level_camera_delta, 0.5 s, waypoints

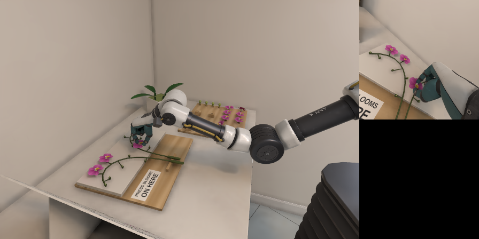R -143 435 647, -14 99 8, -95 -16 26, 5, tips 15 32 124, 15 60 126, 7 44 68, -10 41 61, -22 40 55. Base. Camera 1333, 1 46 89, 100 -2 0

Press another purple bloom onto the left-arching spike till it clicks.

R503498501500500501495t500503499i501495499m500500500r500500501l500500500 B526521541
